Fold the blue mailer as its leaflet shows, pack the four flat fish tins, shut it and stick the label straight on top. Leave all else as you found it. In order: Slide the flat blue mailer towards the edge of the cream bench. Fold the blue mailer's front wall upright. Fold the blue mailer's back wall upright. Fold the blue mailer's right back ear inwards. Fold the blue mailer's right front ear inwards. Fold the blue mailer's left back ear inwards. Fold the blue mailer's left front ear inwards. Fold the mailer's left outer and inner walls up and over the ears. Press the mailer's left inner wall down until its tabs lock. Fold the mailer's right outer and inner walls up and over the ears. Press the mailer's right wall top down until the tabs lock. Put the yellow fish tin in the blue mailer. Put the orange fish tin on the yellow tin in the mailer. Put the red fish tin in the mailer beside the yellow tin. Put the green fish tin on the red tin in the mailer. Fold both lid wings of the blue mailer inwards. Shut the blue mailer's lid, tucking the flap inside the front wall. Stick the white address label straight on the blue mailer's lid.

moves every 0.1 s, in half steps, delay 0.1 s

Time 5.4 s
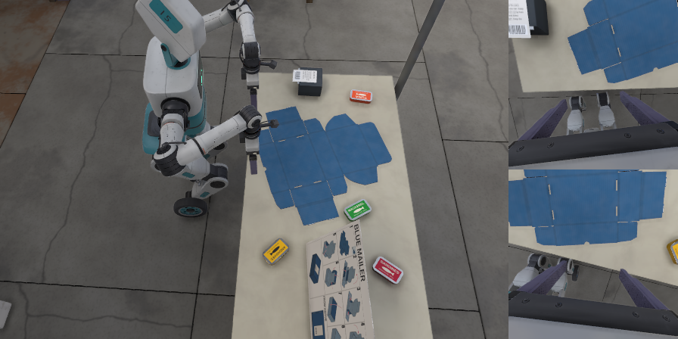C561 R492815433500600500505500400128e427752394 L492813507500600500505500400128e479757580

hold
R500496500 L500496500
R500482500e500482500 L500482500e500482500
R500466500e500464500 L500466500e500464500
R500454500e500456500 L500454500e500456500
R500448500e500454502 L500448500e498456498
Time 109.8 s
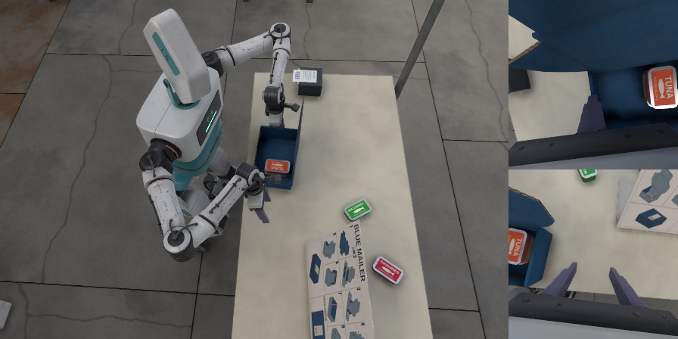C561 R505825380523597492492494401079e441759327 L522832481517597515485518403000e521763545

hold
hold
L500512498
L500522498
L500530500
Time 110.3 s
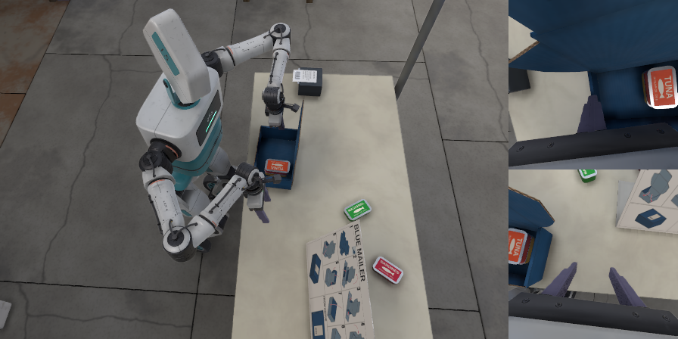C561 R505824379523597492492494401079e441759327 L522833481517597515485518403000e521764545

L500538500
L500546498
L500554498
L504504500500500500510
L506504500500500502505
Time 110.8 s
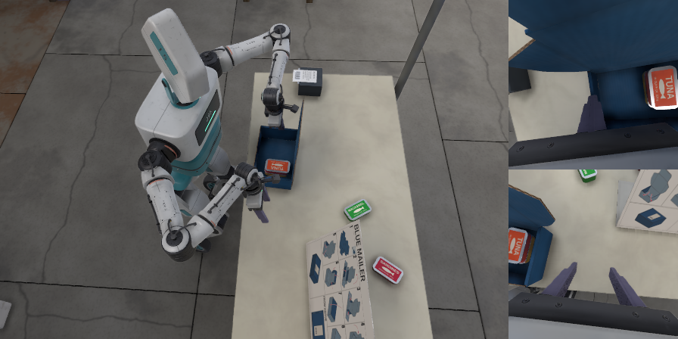C561 R504825380523597492492494401079e441759327 L522833481517597516484519403000e522764544

R502498500
L498506498
hold
hold
L492476492498500500509
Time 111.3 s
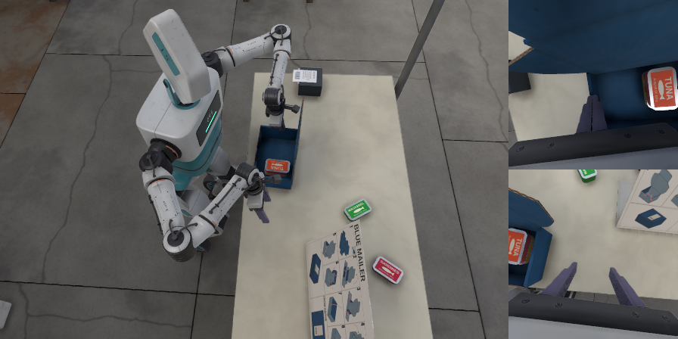C561 R505825379523597492492494401079e441759327 L523833480517597516484518403000e522764544

L482450478496498504535
L465458452492498508500
L451480431488496512540
L445490425488496514540e519492444
L443492423488496514540
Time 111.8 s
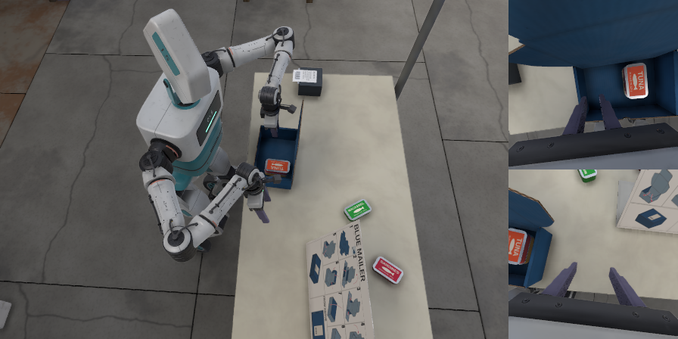C561 R505825380523597492492494401079e441759327 L512825466509599508486509401048e525760534

L441492423486496512540
L445492429486498512500
L469496456
L490500486
L500500500498500502500
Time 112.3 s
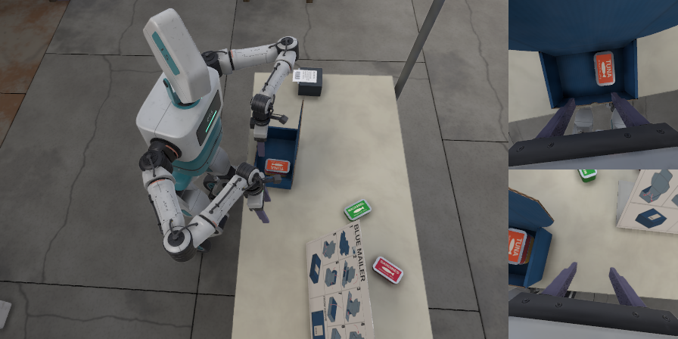C561 R505825380523597492492494401079e441759327 L501823452501600500487501401088e528760522

hold
hold
L500500500
R500490500e500492500 L500490500e500486500
R500474500e500476500 L500474500e500470500
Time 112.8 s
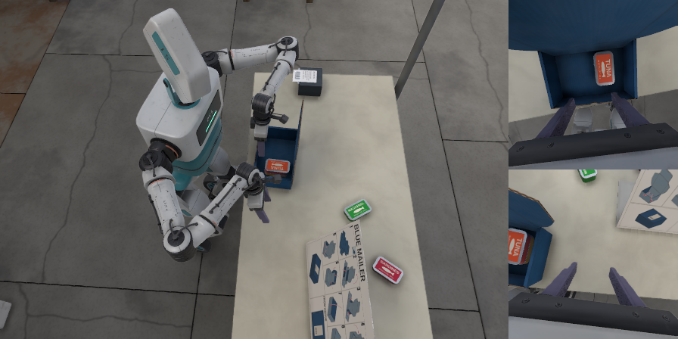C561 R505824380523597492492494401079e441758327 L501822452500600500487500401088e527759523

R500460500e500460500 L500460500e500458498
R500452500e500452500 L500452500e500454498
R500448500e500452500 L500448500e500452500
R500452500e500454500 L500452500e500452500
R500460500e500458500 L500460500e500458500
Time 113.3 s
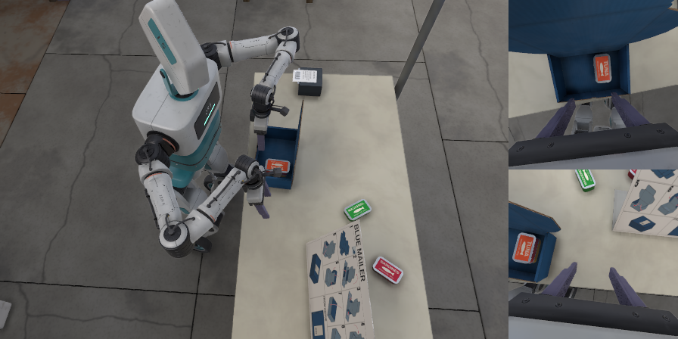C561 R505810380523597492492494401079e441746327 L501809452500600500487500401088e527746523

R500476500e500468500 L500476500e500470500
R500492500 L500492500
hold
hold
R500498500
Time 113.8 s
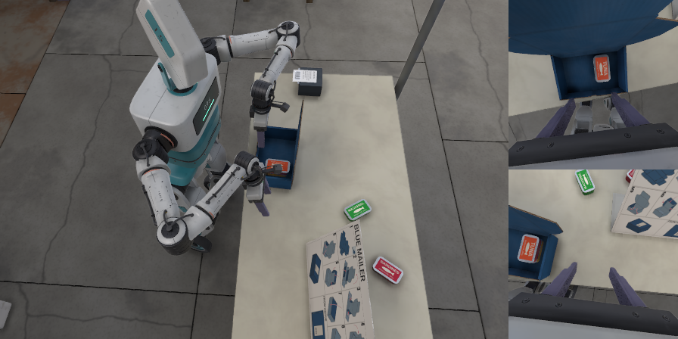C561 R505807380523597492492494401079e441742327 L501806452500600500487500401088e527743523

hold
hold
B500500495
B500500488
B500500480
B500500473
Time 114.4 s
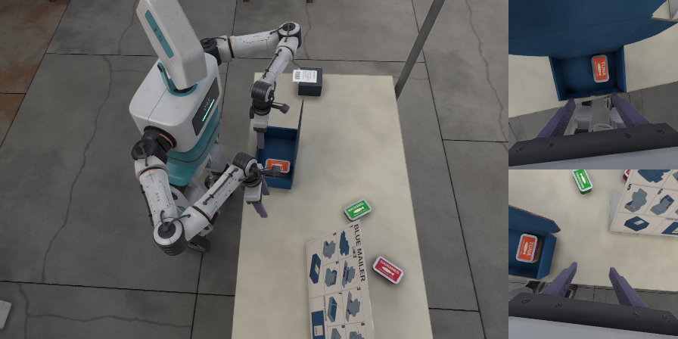C561 R502807377523597491488494401079e436742327 L501806449500600500484500401088e529743519

R498500498 B500500465
B500500459
B500500453
B500500447
B500500441
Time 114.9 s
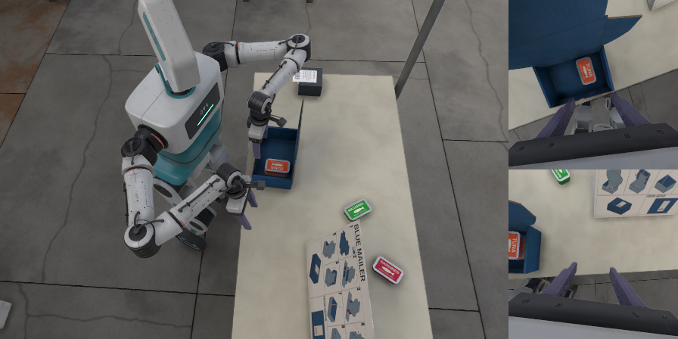C561 R487807364521597488472494404079e413742325 L498806436500600500468500405088e538743500

L498500498 B500500436
B500500432
B500500428
B500500425
R498500500 B500500422
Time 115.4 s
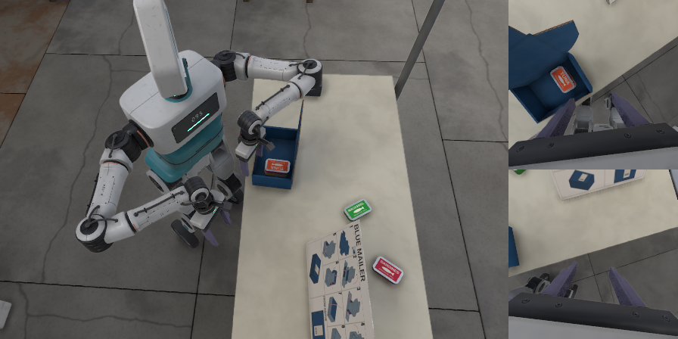C561 R459807349517597482447494415079e378742332 L489806415500600500443500418088e544743466

B500500421
B500500420
B500500419
B500500419
B500500421
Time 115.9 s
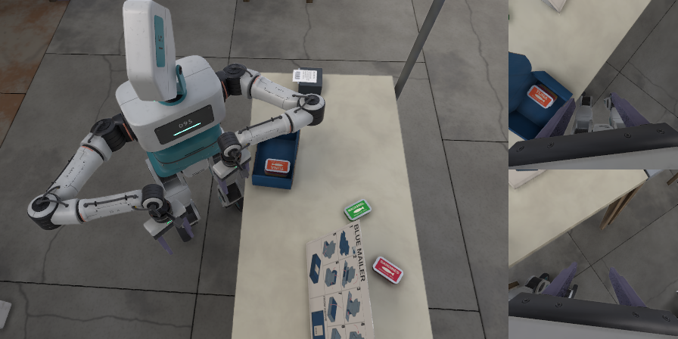C561 R422807342511597478424494436079e340742351 L472806396500600500421500439088e540743427

B500500423
B500500425
B500500428
B500500432
B500500436
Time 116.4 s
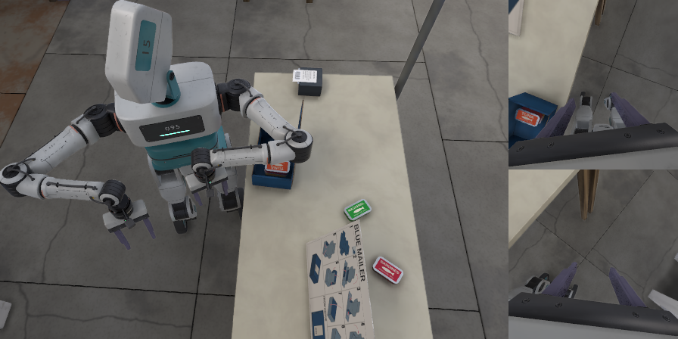C561 R389807347504597476408494460079e312742378 L451806384500600500407500464088e526743394

B500500441
B500500446
B500500452
R502500498 L502500500 B500500459
B500500466
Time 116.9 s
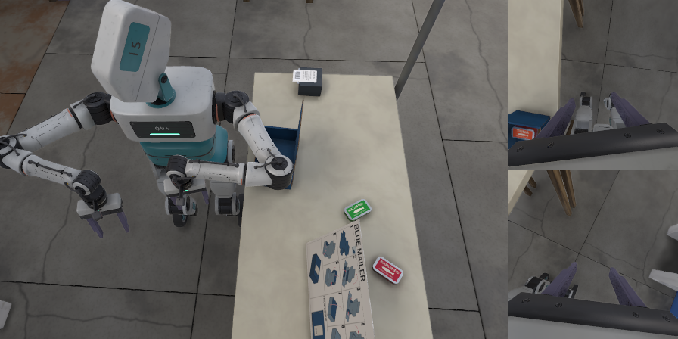C561 R367807355499597475402494479079e298742401 L436806379500600500401500484088e511743374

B500500473
B500500480
B500500488
R502500500 L502500500
B507500505
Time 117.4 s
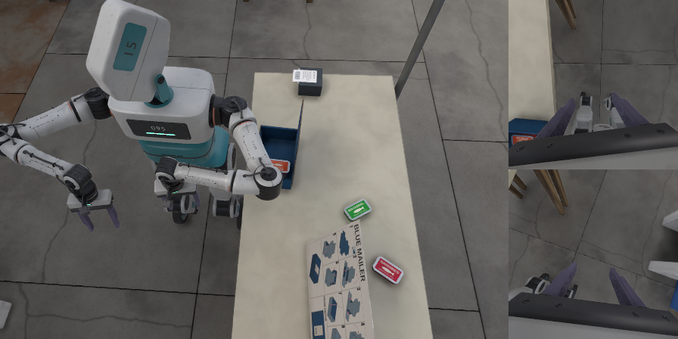C561 R360807358498597476401494486079e295742409 L430806378500600500400500490088e505743368

B519500517
B533501530
R502502494 B545502540
B554502548
L502500498500498500500 B558502552
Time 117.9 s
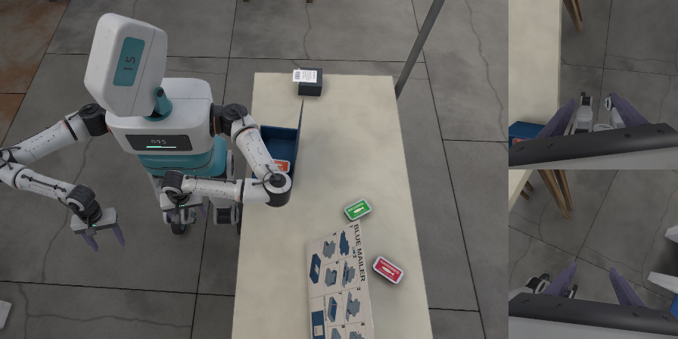C561 R372807332500597475404494474079e301742374 L440805360500600499402500478088e515743360

R500502498 B558503552
B554503548
B546502542
B536501532
B523501521
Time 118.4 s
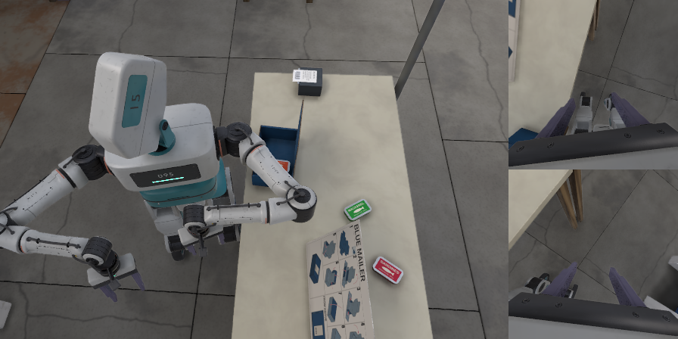C561 R395808298504597476410494458079e317742327 L456806337500600500408500461088e530743350

hold
R498496504 L498498504
hold
R498500500 L498500500
hold
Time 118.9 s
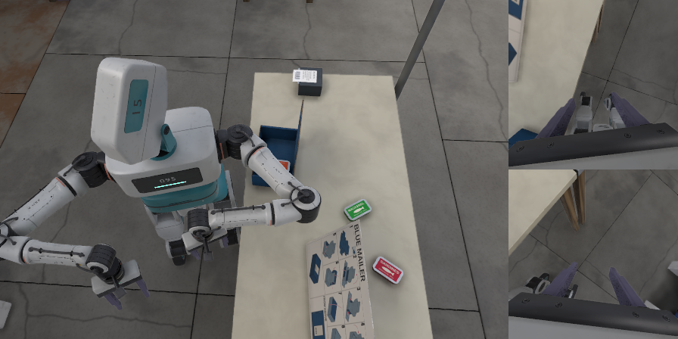C561 R396807296505597476410494456079e319742324 L457805336500600499408500460088e531743349

hold
hold
L536472494498496498500
L574446487496492498500
L588438485496492498500
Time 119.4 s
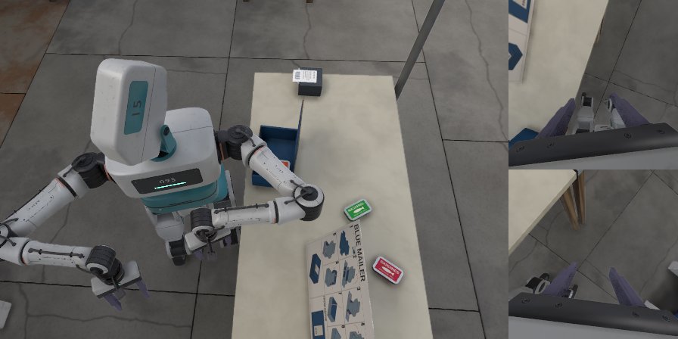C561 R396807296505597476410494456079e319742324 L465799334501600498410500457088e537740355

L588442485496492498500
L588446483496492498500
L590450485496492498500
L592452483496492496500
L594454481498494496500
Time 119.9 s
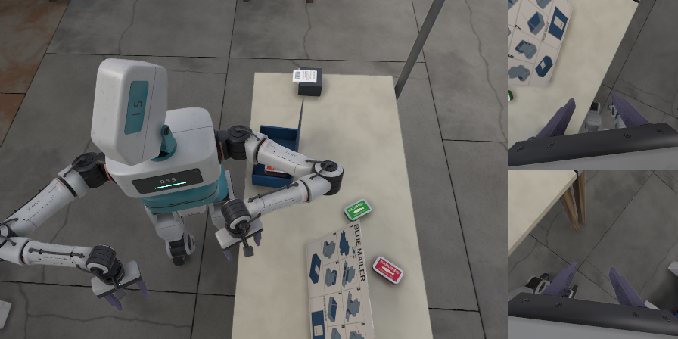C561 R396807296505597476410494456079e319742324 L490784330502600494413499450088e550738372

L594458481498494496500e525486556
L596462481496492496500e521482556
L598464483494492498500e517492550
L598468483496492498500
L600472481496492496500
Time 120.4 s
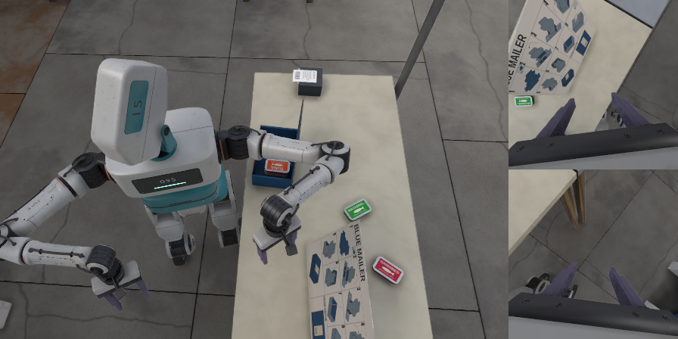C561 R396807296505597476410494456079e319742324 L517774325504600491417498444088e556736386

L600474481496494496500
L602478483496494496500
L602482483496492498500
L602488483494492498500
L604492483494492496500
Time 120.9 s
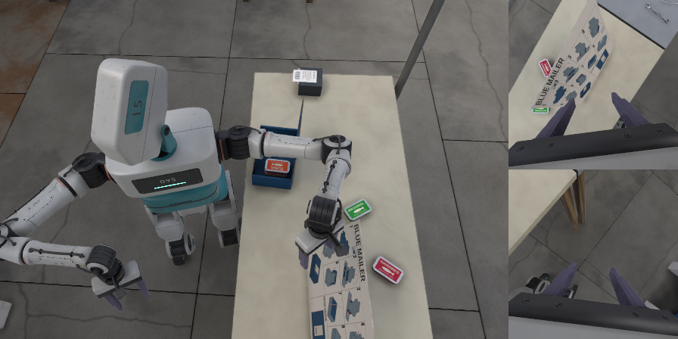C561 R396807296505597476410494456079e319742324 L546768320506599487421497439088e558738392

L604496485496492496500e502500512
L604504487496492496500e500496506
L604512489494492496500
L604518491494492496500
L602528493494492498500
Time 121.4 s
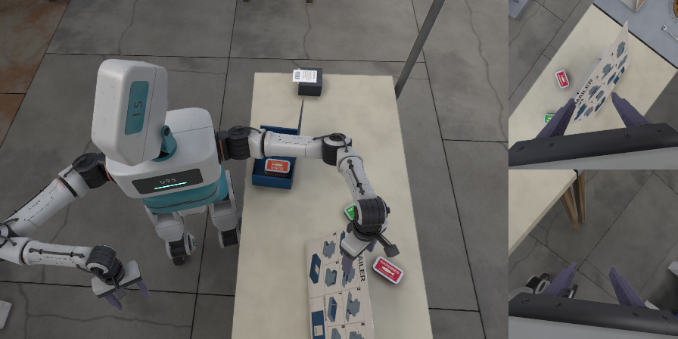C561 R396807296505597476410494456079e319742324 L575770317508598484425495434088e558739393

L598538495494492498500
L592548499494490496500
L586556503494490496500
L580566507494492496500
L572574511494492496500
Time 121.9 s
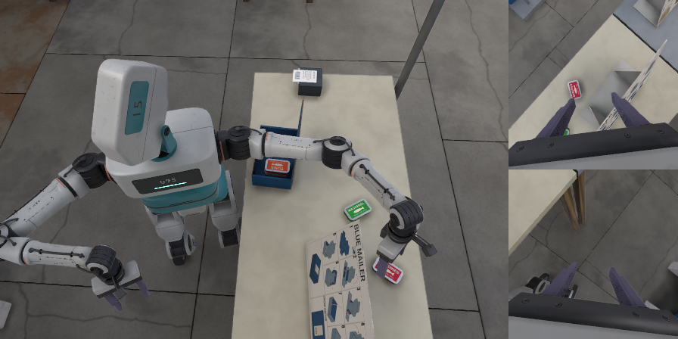C561 R396807296505597476410494456079e319742324 L600784318511597480431493428088e559743393

L562580517494492498500
L552586521494492498500
L544590523494494498500
L536592524496494498500
L526592526496494500500
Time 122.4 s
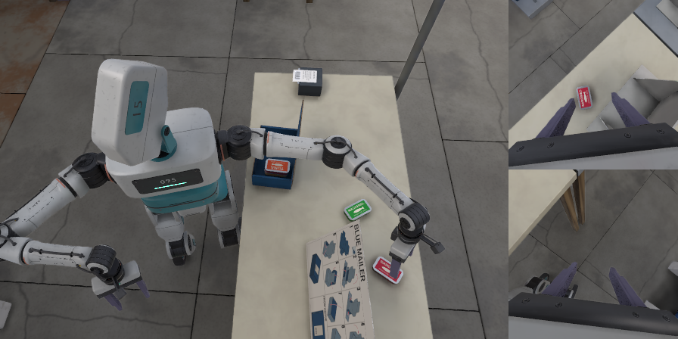C561 R396807296505597476410494456079e319742324 L614808324513596476436490424088e560751399

L518594528496494500500e504518530
L516594530496494498500e504514528
L514586528496496500500e500514522
L508552518498498500500
hold
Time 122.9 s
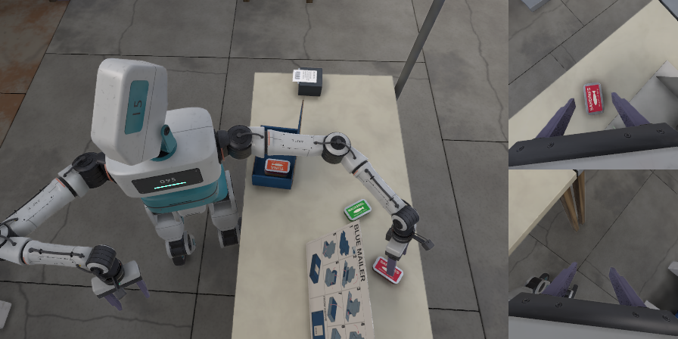C561 R396807296505597476410494456079e319742324 L618831331514595474439488422088e561755405

hold
L500498500
L500506500
L496532496
L494558492
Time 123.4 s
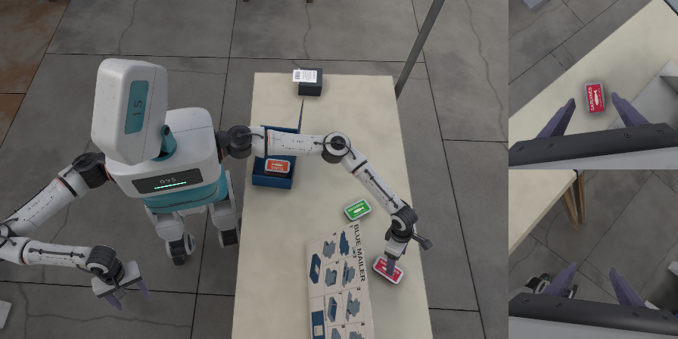C561 R396807296505597476410494456079e319742324 L618834330515595474439488422088e561756405

L496564492
L496560492
L496554494
L494546496
L496526498
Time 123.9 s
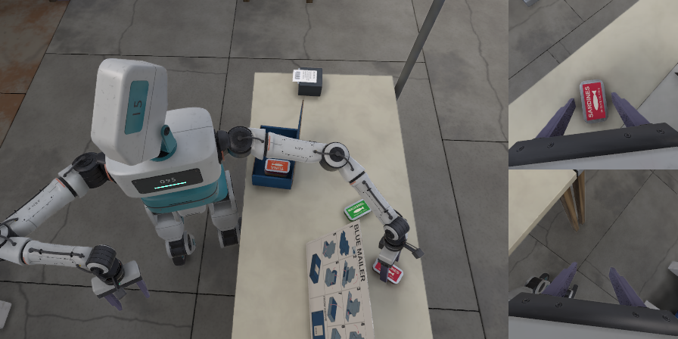C561 R396807296505597476410494456079e319742324 L617850329514595474439488422088e559762399

hold
hold
L500498500500500500493
hold
hold
L500500500500500500493
